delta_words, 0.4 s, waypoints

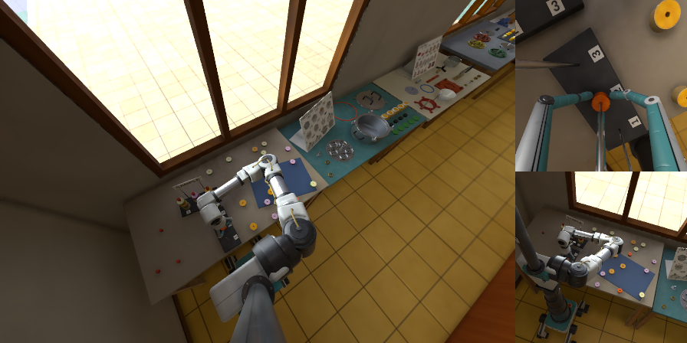R -207 1063 198, 0 100 0, 87 0 -49, 39, tips 0 -26 199, 22 13 199, -22 13 199. Base. Camera 1093, 0 88 48, 100 0 0

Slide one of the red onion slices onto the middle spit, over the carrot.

R right 3 up 119 away 3 open 16t500492500i507504500m493504500
